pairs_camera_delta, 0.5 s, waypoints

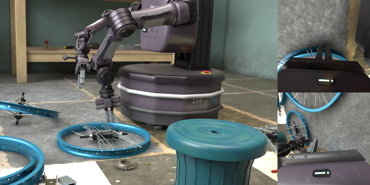R -291 -43 1772, 3 93 -38, -33 36 87, 42. L -126 139 1587, 13 99 7, 99 -13 4, 6. Camera 456, 4 -98 -18

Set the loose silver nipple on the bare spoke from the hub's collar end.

R: position x=+0 y=+0 z=+0 rotation rx=+0.1 ry=+0.0 rz=+0.0 | L: position x=-2 y=+3 z=-1 rotation rx=+1.6 ry=+3.3 rz=-15.7 grip=-2
